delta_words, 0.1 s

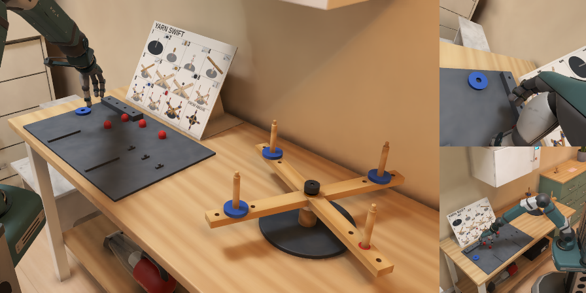R -385 554 1274, 0 100 -1, 14 1 99, 62, tips 15 8 125, 23 85 125, 6 85 125. Base. Camera 655, 1 49 87, 100 -1 0

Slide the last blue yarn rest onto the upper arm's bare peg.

R left 34 down 10 away 41 tipaway 1 ccw 3 open 1t500500500i500499500m500500500 B500500500
